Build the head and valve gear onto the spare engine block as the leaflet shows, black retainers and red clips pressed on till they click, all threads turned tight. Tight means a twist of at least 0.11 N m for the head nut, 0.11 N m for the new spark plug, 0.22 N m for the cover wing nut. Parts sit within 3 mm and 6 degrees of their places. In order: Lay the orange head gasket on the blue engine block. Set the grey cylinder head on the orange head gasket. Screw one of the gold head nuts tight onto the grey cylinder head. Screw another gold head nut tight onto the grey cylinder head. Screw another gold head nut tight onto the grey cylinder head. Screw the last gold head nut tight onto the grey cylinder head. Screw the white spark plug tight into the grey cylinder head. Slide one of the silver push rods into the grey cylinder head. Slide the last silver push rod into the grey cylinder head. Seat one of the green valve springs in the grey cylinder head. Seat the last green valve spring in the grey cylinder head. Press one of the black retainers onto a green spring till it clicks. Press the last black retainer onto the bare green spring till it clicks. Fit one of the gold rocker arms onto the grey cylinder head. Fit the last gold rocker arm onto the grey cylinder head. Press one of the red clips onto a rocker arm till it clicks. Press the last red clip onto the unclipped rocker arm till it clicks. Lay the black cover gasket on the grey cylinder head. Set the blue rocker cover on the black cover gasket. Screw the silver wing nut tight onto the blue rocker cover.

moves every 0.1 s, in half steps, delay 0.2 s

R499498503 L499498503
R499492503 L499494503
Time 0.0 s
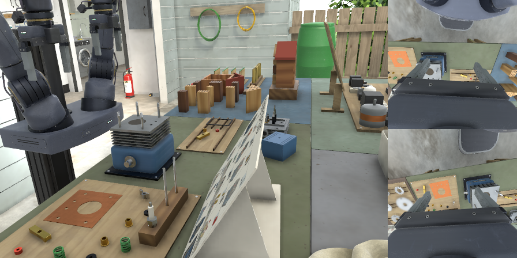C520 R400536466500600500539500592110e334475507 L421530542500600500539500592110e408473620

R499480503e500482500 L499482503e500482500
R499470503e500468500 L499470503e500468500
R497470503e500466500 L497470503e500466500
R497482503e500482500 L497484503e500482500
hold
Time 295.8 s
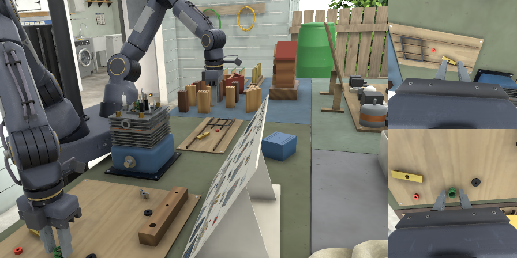C520 R425613381500600500594500467032e395495423 L515581538500600500474500403026e472480588

R498498501499500498468
hold
hold
hold
hold
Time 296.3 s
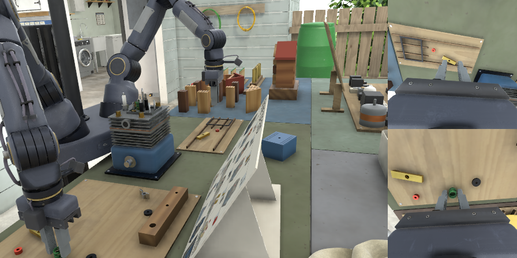C520 R425613381500600500594500467020e395494423 L515581538500600500474500403026e472480588

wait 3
R500480504500496500500
R501460511500492500500
R506450528500480500500
R508454547500468500500
R512456559500462500500
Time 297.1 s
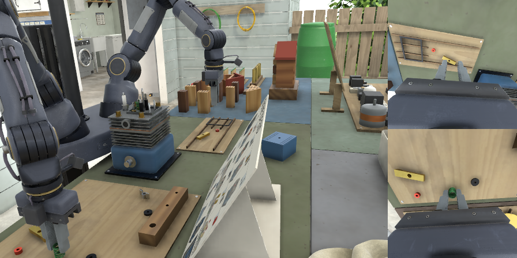C520 R425608383500600500596500471020e393490426 L515581538500600500474500403026e472480588

R513456562501460502500
R512458563501460502500
R512462563500460500500
R514462564502460499500
R514460564502460499500
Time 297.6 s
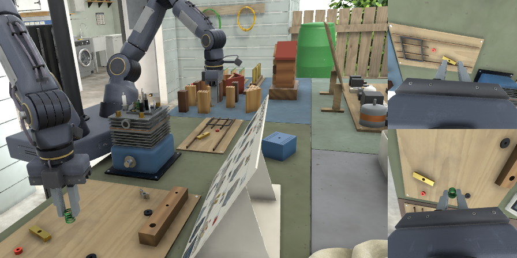C520 R428597397500600500600500505020e387481436 L515581538500600500474500403026e472480588

R512462565500460500500
R512464565500460500500
R512462565500460500500
R513462562501462502500
R514464564500462500500
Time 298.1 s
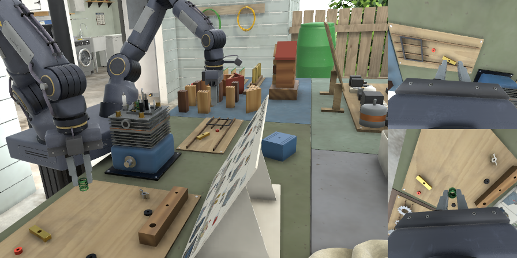C520 R432587414500600500591500541020e381475445 L515581538500600500474500403026e472480588

R513464567502460499500
R512464565502460499500
R512464565500460500500
R512464565501460502500
R512466565501462502500
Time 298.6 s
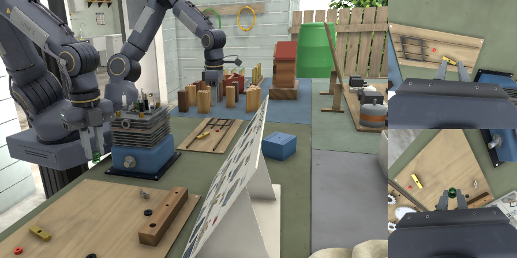C520 R436578431500600500571500570020e375472452 L515581538500600500474500403026e472480588

R513466567502460499500
R513466567502460499500
R512466565500460500500
R512466565500460500500
R513466567500460500500
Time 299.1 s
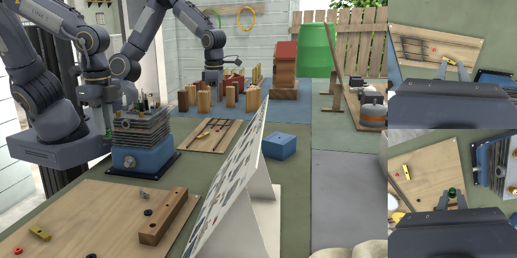C520 R439569448500600500542500591020e372471455 L515581538500600500474500403026e472480588

R513466567500462500500
R513466567502460499500
R513466567502460499500
R513468567500460500500
R513470567501460502500
